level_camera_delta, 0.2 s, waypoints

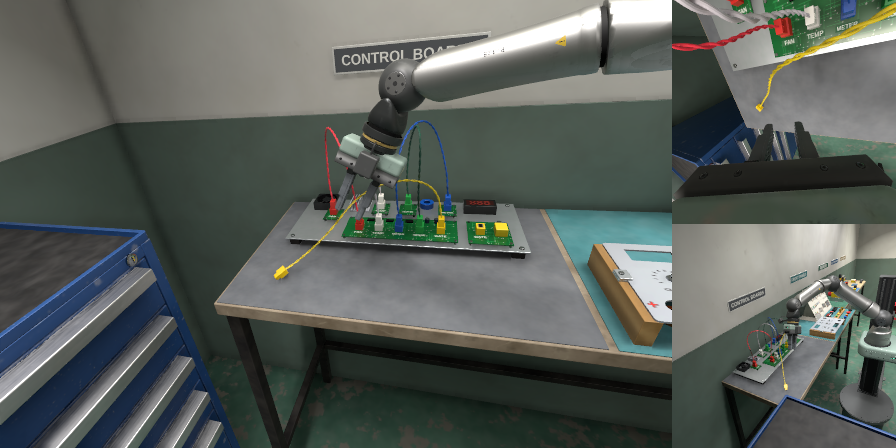R -2 290 565, -44 90 -3, 85 40 -34, 30. Base. Camera 438, -5 49 87, 100 10 0

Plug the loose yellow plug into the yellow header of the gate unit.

R441516502472544489500 B500500500
